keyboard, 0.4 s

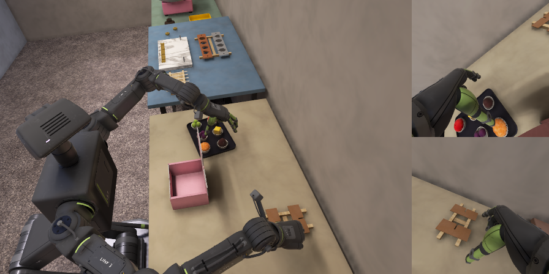R 173 840 422, -3 94 33, 99 -1 11, 72, tips 15 -12 123, 15 106 124, 6 44 74, -10 40 66, -21 39 60. L -3 789 844, 0 100 0, -99 0 -14, 96, tips 15 12 123, 23 -106 124, 6 -106 125, -10 -40 66, -21 -39 60. Base. Camera 923, -6 69 72, 100 8 0

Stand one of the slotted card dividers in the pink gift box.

R> a1 f3 w5 x8 thumb 0 9 2 index 0 -8 2 L> x5 thumb 0 -9 1 index 0 12 1 middle 0 9 0
